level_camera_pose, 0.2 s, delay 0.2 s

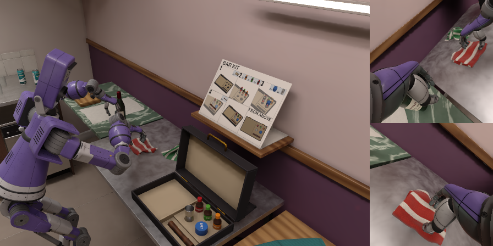R -296 1017 1616, 4 100 2, 80 -4 59, 50, tips 15 14 125, 21 79 125, 4 79 125, -12 79 122. L -472 931 1816, 0 100 -1, -98 0 -20, 25, tips 15 -27 125, 21 -67 125, 4 -67 125, -13 -67 122. Base. Camera 1077, 0 48 88, 100 0 0
R426754654504600502580496559050t500500500i500500500m500500500r500500500 L382733704500600499402500480025t500500500i500500500m500500500r500500500 B500500500

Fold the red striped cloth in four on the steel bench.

R441754650502600501581498559040t500505500i500496500m500494500r500496500 Lr500501500
